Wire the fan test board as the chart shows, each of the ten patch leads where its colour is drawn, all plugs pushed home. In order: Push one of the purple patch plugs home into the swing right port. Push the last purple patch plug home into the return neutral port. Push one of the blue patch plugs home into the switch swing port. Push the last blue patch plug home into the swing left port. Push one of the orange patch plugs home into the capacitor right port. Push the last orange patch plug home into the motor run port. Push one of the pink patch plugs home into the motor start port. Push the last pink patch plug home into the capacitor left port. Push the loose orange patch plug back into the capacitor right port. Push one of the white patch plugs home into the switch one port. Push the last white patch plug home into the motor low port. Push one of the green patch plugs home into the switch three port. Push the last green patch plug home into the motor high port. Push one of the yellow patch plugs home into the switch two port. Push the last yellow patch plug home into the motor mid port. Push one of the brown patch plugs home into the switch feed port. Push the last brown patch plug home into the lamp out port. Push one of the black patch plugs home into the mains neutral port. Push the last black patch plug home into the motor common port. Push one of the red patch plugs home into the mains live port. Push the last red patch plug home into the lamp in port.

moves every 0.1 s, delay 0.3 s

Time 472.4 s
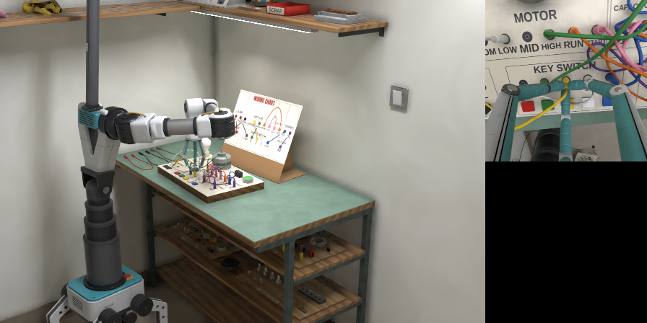C520 R441759946499600500499500400005t500490699i508504699m493503698e475681864

R498464500
R498458501t500501500
R498460501
R498467500e496486496
R498480500
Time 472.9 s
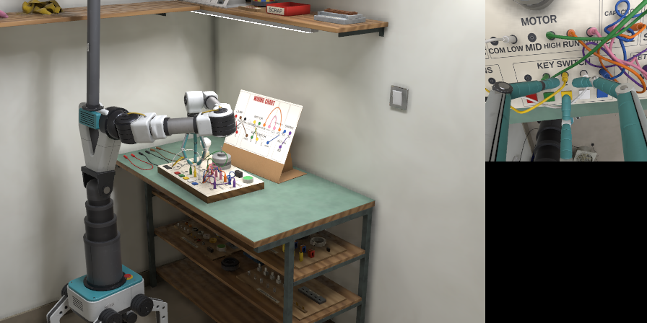C520 R442748946500600500499500400022t500482699i515509699m485509699e475678864

hold
hold
R499499500
hold
R498498501
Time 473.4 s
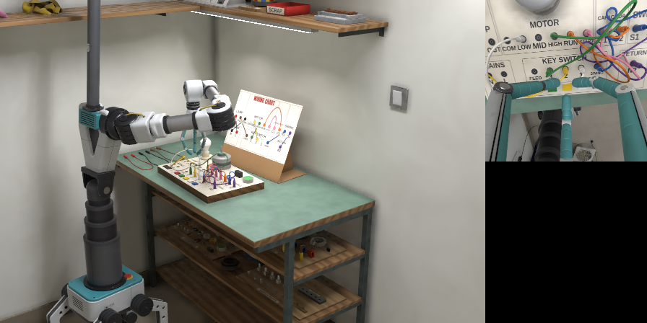C520 R441738946500600500499500400022t500483699i515509699m485509699e474673864

R497495505
R496490511
R494485521500497500500
R492483531500494500500
R489482544500488500500
R486483555500482500500
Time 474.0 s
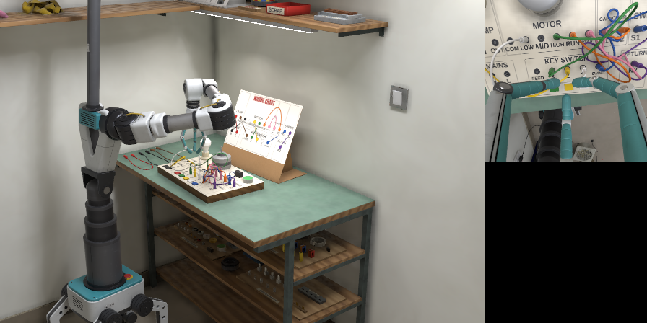C520 R441735949499600500500500400022t500483699i515509699m485509699e474671868

R484487565499475500500e497487568
R483492571499471500500e493488571
R482496574499467500500e490494572
R482498574500465500500e485500572
R482499574500464500500e481502571
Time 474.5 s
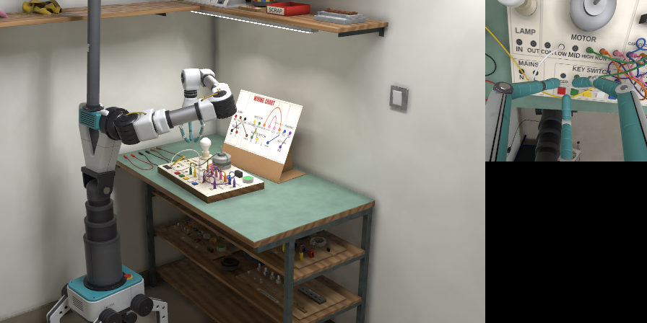C520 R436730969499600498523499403022t500483699i515509699m485509699e474667887

R483500574500464501500
R482502572500464501500
R482507569500464501500
R484516562500464501500
R487526554500465501500
